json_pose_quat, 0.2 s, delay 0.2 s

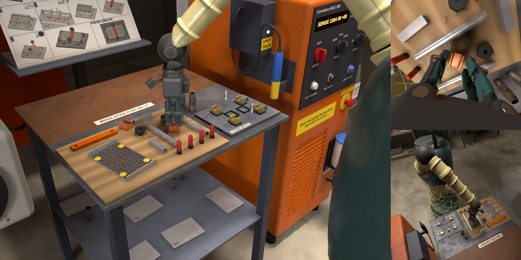R 736 -168 62, 0 1 -100, 44 -90 0, 41. Camera 124 692 646, 45 -73 -52, -85 -52 -1
{"arm": {"position": [0.736, -0.168, 0.062], "rotation": [0.003, -0.974, -0.227, -0.002], "gripper": 0.041}}

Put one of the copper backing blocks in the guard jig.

{"arm": {"position": [0.736, -0.168, 0.042], "rotation": [0.003, -0.973, -0.232, -0.002]}}
